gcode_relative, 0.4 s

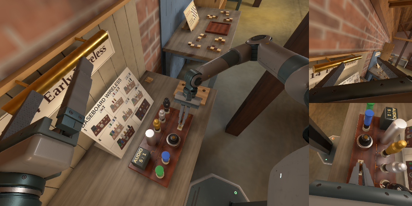R 451 -278 73, 0 44 -90, 100 0 0, 11. L 632 34 617, 54 -84 -7, -76 -52 40, 128. Base. Camera 377 123 800, 30 -51 -81, -90 -42 -7

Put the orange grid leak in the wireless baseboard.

T1 G91 G1 X-0.4 Y2.9 Z-9.0 A-1.0 B0.1 C0.1 S0.0
T2 G91 G1 X0.2 Y0.3 Z-0.1
